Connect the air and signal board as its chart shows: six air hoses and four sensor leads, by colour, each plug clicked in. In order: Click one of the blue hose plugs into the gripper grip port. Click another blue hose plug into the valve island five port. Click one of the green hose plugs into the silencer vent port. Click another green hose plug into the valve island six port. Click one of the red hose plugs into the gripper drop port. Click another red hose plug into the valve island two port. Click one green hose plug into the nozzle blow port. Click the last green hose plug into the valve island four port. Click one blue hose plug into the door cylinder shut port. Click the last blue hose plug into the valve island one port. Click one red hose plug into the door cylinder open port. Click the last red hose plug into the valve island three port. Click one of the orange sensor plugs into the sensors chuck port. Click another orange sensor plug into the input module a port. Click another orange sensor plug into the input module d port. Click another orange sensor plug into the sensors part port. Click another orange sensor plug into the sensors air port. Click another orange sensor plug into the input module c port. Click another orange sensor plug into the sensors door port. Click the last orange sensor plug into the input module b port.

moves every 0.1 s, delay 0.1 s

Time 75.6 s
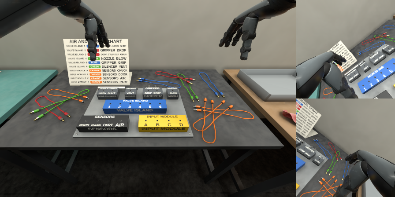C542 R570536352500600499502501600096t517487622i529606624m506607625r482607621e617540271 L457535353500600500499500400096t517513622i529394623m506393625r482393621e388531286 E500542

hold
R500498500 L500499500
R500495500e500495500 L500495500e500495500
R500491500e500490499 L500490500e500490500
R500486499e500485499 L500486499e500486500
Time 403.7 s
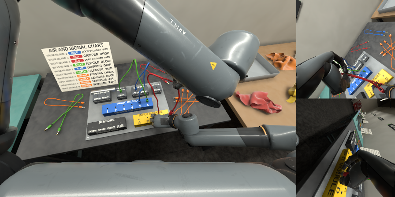C557 R514661316500586551400501498022t517527624i525566625m506567625r486565621e614580269 L520583324466594496512500401000t517464608i524448609m506455564r486457556e456502304 E500557

R500498500m500499500
R500495501
R500495501
hold
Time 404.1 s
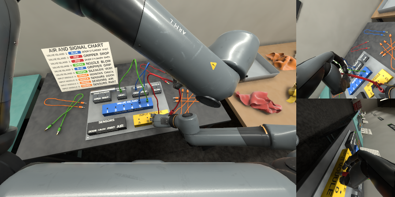C557 R514660316500586551400501498021t517528624i525565625m506566625r486565621e614579270 L520583324466594496512500401000t517464608i524448609m506455564r486457556e456502304 E500557

hold
hold
hold
Rt500506500i499495500m500494500r500495500
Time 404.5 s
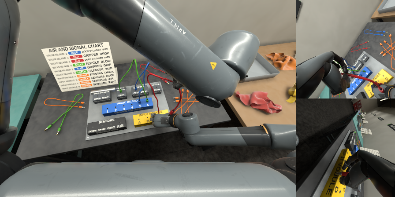C557 R514660316500586551400501498021t517528624i525565625m506565625r486565621e614579270 L520583324466594496512500401000t517464608i524448609m506455564r486457556e456502304 E500557

hold
Ri499494500m500494500r500495500
Rt500505500i499494500m500494500r500495500
Rt500500499i499494500m500499500r500495500
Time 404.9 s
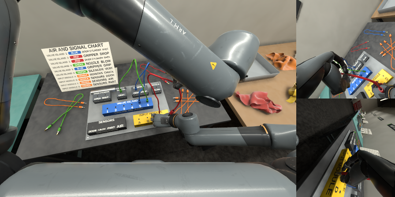C557 R514660316500586551400501498011t517533624i525560625m506560625r486560621e614579270 L520583324466594496512500401000t517464608i524448609m506455564r486457556e456502304 E500557

Ri499494500m500500499r500495500
Rt500504499i500498499m500496498r501494500
Rt502519495i499493497m500492497r501494500
Rt503530489i499487494m500489496
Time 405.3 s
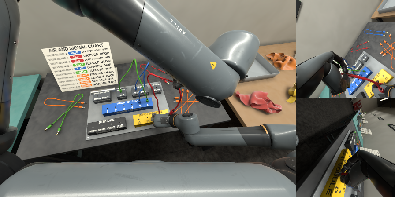C557 R514660316500586551400501498009t517532624i524556625m506559625r487554621e614579270 L520583324466594496512500401000t517464608i524448609m506455564r486457556e456502304 E500557

Rt503530488i499486494
Rm500488495
Rt503526489i499486494m500487494
hold
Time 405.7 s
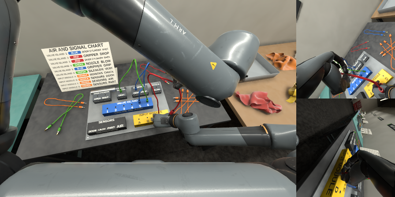C557 R514660316500586551400501498005t517536623i524555624m506560626r487551621e614579270 L520583324466594496512500401000t517464608i524448609m506455564r486457556e456502304 E500557

hold
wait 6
Rt502514495i499493497m500493497
Rt500499500i500499500m500499500
Ri500501500m500501500r500501500
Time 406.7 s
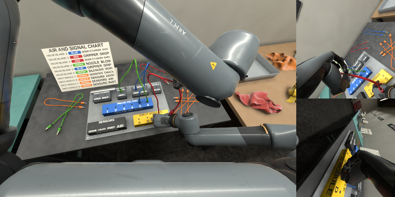C557 R514660316500586551400501498006t517536623i524555624m506560626r487550621e614579270 L520583324466594496512500401000t517464608i524448609m506455564r486457556e456502304 E500557

Rt500499500i500502500m500502500r500502500
Rt500499500i500503500m500502500r500503500
Rt500498500i500503500m500503500r500504500
Rt500493500i501509500m500506499r499511500
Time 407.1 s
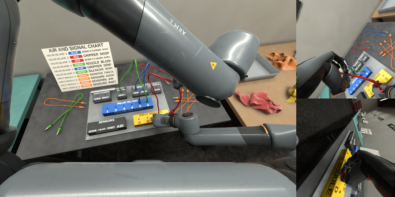C557 R514660316500586551400501498011t516533624i524557625m506563627r487553621e614579270 L520583324466594496512500401000t517464608i524448609m506455564r486457556e456502304 E500557

Rt500494500m500504498r499509500
Rt500497500m500501498r499509500
Ri500502500m500499499r500505500
hold
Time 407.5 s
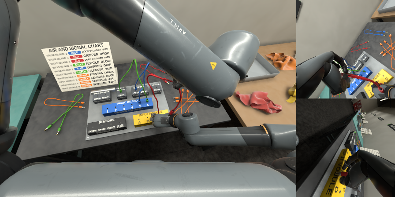C557 R514660316500586551400501498022t516528624i525566624m506566625r486563621e614579270 L520583324466594496512500401000t517464608i524448609m506455564r486457556e456502304 E500557

Rr500502500
hold
R500498501
hold
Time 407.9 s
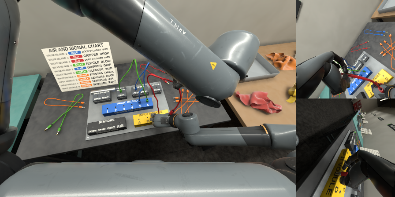C557 R514660316500586551400501498021t516528624i525566624m506566625r486566621e614579270 L520583324466594496512500401000t517464608i524448609m506455564r486457556e456502304 E500557

hold
hold
hold
hold
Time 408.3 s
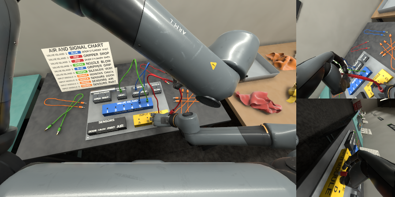C557 R514659317500586551400501498021t516528624i525566624m506566625r486566621e614578270 L520583324466594496512500401000t517464608i524448609m506455564r486457556e456502304 E500557

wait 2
Rt500506500i500496500m500495500r500495500
hold
Rt500506500i500496500m500495500r500495500
Rt500505500i500495500m500495500r500495500
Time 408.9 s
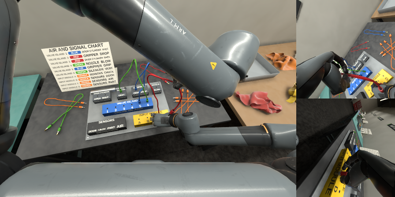C557 R514659317500586551400501498014t516532624i525563625m506562625r486562621e614578270 L520583324466594496512500401000t517464608i524448609m506455564r486457556e456502304 E500557

Rt500501500m500499500r500495500
Ri500495500r500495500
Rt500503499i500499500m500498499r500495500
Rt502518494i499493497m500494497
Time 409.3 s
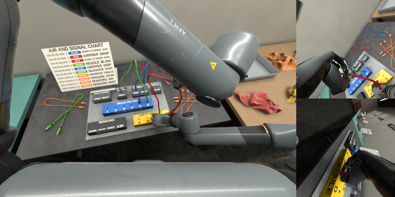C557 R514659317500586551400501498011t517533624i525559625m506561625r487557621e614578270 L520583324466594496512500401000t517464608i524448609m506455564r486457556e456502304 E500557

Rt503529488i499488494m500491496
Rt504529488i499486494m500490496
Rt504527489
Rt504525489
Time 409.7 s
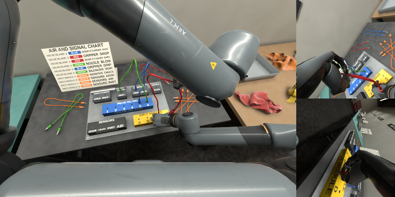C557 R514659317500586551400501498006t516537623i525558624m506561625r487553621e614578270 L520583324466594496512500401000t517464608i524448609m506455564r486457556e456502304 E500557

Rm500488495
hold
hold
hold
hold
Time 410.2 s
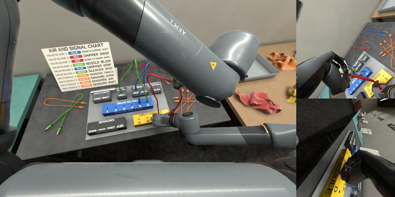C557 R514659317500586551400501498006t516537623i525558624m506561625r487553621e614578270 L520583324466594496512500401000t517464608i524448609m506455564r486457556e456502304 E500557

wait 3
R501491500 L504493503
R504483502 L510487507500502500500
R510482509501498501500 L518487515
R516485517503495501500 L524491524500502500500
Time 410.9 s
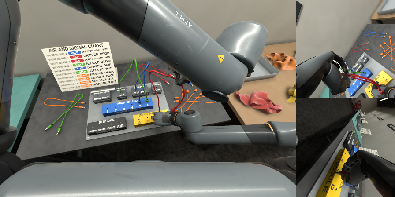C557 R516655317500586551400501498006t516537623i525558624m506561625r487553621e616575270 L524580326466594496511500401000t517464608i524448609m506455564r486457556e457502303 E500557

R524489527504494502500 L531495533500503501500
R528492534503493502500 L535497540
R524493538504492502500 L531499544500502500500e527518501
R516493540504492503500 L522500546501503499500e522517501
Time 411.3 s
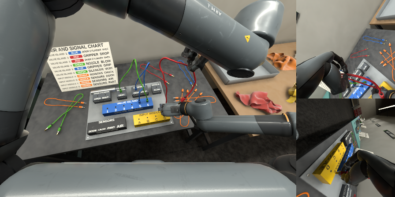C557 R526650330492583555401499488006t516537623i525558624m506561625r487553621e619565271 L537577341465594497508499400000t517464608i524448609m506455564r486457556e466507304 E500557

R504495542504493503500 L510501548501503499500e514517503
R493497544504493502500 L500502551501503499500e508518505
R487498545504493502500 L494503552501503499500e505519507
R484498545504492503500 L491504553501503499500e504520507
